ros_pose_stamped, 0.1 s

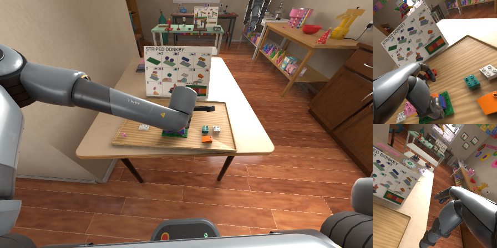R 644 -242 1152, 0 0 -100, 95 -30 0, 96, tips 17 -13 122, 29 106 123, 6 107 125, -18 107 121. L 535 -25 815, 2 -1 -100, -100 -3 -2, 26, tips 17 -17 107, 27 -75 109, 6 -44 76, -13 -40 66. Base. Camera 130 -4 1223, 68 -3 -73, -5 -100 0
right_pose: {position: {x: 0.6440, y: -0.2422, z: 1.1521}, orientation: {x: -0.808, y: -0.590, z: 0.000, w: 0.000}}
right_gripper: {position: 0.0960}
right_thumb: {thumb_x: 0.0168, thumb_y: -0.0127, thumb_z: 0.1219}
right_index: {index_x: 0.0291, index_y: 0.1060, index_z: 0.1235}
right_middle: {middle_x: 0.0056, middle_y: 0.1070, middle_z: 0.1246}
right_ring: {ring_x: -0.0180, ring_y: 0.1068, ring_z: 0.1211}
left_pose: {position: {x: 0.5345, y: -0.0249, z: 0.8152}, orientation: {x: -0.716, y: 0.698, z: -0.011, w: 0.002}}
left_gripper: {position: 0.0255}
left_thumb: {thumb_x: 0.0173, thumb_y: -0.0175, thumb_z: 0.1075}
left_index: {index_x: 0.0265, index_y: -0.0748, index_z: 0.1089}
left_middle: {middle_x: 0.0056, middle_y: -0.0443, middle_z: 0.0758}
left_ring: {ring_x: -0.0131, ring_y: -0.0404, ring_z: 0.0664}
base: {forward: 0.0000, left: 0.0000, turn_left: 0.000}

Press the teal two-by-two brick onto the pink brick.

right_pose: {position: {x: 0.6442, y: -0.2419, z: 1.1519}, orientation: {x: -0.808, y: -0.590, z: 0.000, w: 0.000}}
left_pose: {position: {x: 0.5355, y: -0.0710, z: 0.8031}, orientation: {x: -0.714, y: 0.700, z: -0.009, w: 0.001}}
left_gripper: {position: 0.0254}
left_thumb: {thumb_x: 0.0174, thumb_y: -0.0175, thumb_z: 0.1075}
left_index: {index_x: 0.0269, index_y: -0.0757, index_z: 0.1090}
left_middle: {middle_x: 0.0056, middle_y: -0.0443, middle_z: 0.0751}
left_ring: {ring_x: -0.0132, ring_y: -0.0404, ring_z: 0.0665}
base: {forward: -0.0001, left: 0.0000, turn_left: 0.000}
